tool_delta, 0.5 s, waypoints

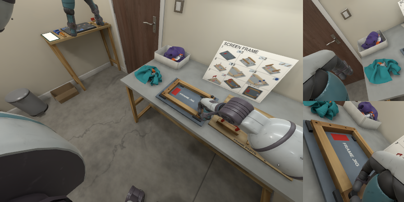R 300 560 338, 0 100 1, 4 -1 100, 2, tips 23 42 131, 27 73 136, 9 56 79. L -270 155 527, 0 100 0, -46 0 -89, 119, tips 21 13 152, 30 -130 154, 6 -130 154. Base. Camera 601, 0 78 62, 100 0 0

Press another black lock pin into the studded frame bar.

R500500517501500500498t505524489i506474483m500500500 L500498501500500500500 B500500500
